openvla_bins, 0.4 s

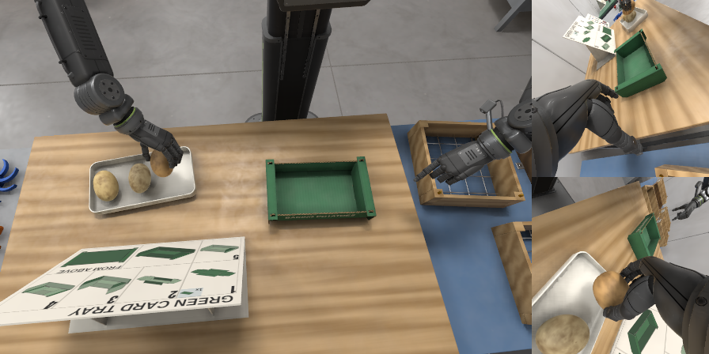R -263 -47 700, -15 69 71, 98 5 17, 53, tips 13 7 105, 18 73 105, 3 71 105, -10 67 102, -23 68 92. L 405 -13 663, -2 38 93, 92 -35 16, 61, tips 12 11 103, 13 -89 104, 5 -37 62, -8 -34 55, -18 -33 50. Base. Camera 745, 2 -37 -93

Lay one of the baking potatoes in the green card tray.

127 127 125 128 128 128 120 128 128 128 128 128 128 128 128 128 128 127 127 128 128 128 128 128 128 128 128 128 193 128 128 128 128 128 128 128 128 128 128 128 128 128 128 128 128 128 128
